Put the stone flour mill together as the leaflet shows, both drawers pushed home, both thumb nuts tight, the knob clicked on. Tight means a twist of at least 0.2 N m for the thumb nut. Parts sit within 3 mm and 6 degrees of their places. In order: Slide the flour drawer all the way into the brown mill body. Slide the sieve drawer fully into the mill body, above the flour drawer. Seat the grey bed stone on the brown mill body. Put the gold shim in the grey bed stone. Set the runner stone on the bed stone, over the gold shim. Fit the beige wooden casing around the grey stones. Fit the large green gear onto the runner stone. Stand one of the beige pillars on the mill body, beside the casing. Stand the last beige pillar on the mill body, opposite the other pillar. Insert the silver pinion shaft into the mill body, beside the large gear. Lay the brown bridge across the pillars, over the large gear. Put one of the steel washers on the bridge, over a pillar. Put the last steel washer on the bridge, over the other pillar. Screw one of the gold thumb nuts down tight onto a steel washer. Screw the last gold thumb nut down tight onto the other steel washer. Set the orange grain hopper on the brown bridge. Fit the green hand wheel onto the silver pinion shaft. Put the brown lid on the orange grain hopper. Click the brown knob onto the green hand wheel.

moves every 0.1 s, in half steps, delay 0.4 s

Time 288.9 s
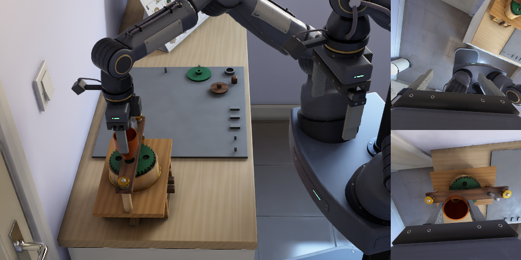C540 R452706490500600500505500600058e509640543 L553643431500600500475500597110e625614419

R501508502
R501510502501500498500
R501510502
R502508501
R502506501
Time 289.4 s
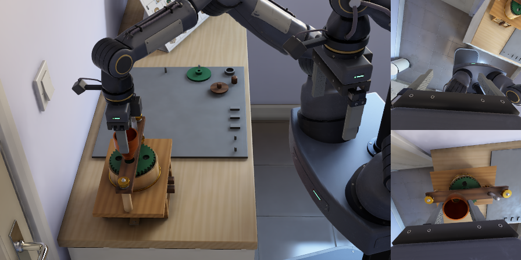C540 R452707490500600500505500600058e509640543 L553644431500600500475500597110e625614419

R502506501
R502506501
R502508501
R504508501
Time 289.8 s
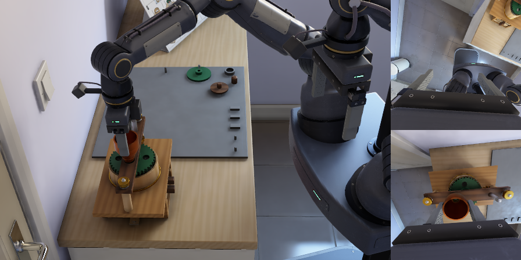C540 R452709490501600500505500600058e509641543 L553644431500600500475500597110e625614419

R503510503
R501506502
hold
R502500501
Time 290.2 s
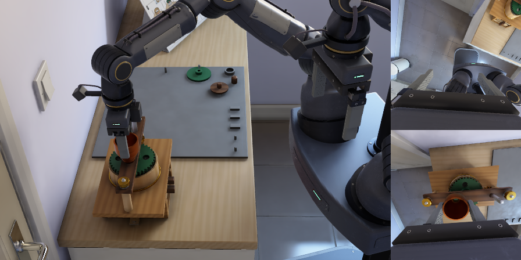C540 R452711490501600500505500600058e508641543 L553644431500600500475500597110e625614419

hold
hold
R502500501500500500510
R502500501500500500508
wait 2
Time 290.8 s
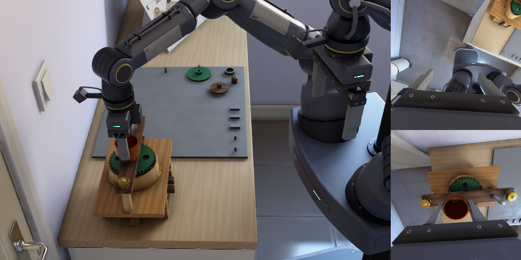C540 R452712490501600500505500600058e508641543 L553644431500600500475500597110e625614419

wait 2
R502484501
R502462501
R506438514499502502500
R513428539500506500500
